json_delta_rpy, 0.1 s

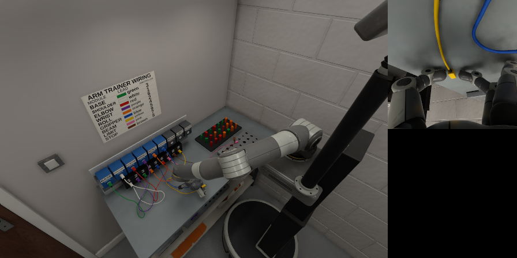R 386 305 7, -16 -48 -86, 88 -47 10, 24, tips 0 -24 156, 30 120 161, 0 23 160, -30 124 157. Base. Camera -53 759 1084, 56 -49 -67, -68 -74 -2

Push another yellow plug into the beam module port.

{"arm": {"grip": 0.17, "thumb": {"thumb_x": 0.0, "thumb_y": 0.1, "thumb_z": 0.9}}}
